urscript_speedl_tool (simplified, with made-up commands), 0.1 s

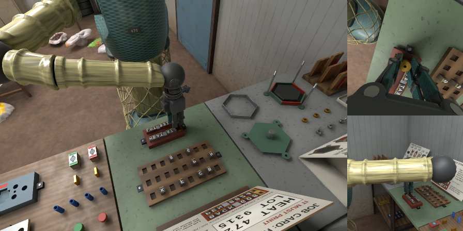R -30 610 492, 0 100 0, 50 0 -87, 23. Base. Camera 1529, -5 76 65, 100 6 0

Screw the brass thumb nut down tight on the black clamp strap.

speedl(in_tool([0.000, 0.000, 0.000, 0.00, 0.00, -0.04]), a=5)
rq_move(174)
set_base([0.000, 0.000, 0.00])
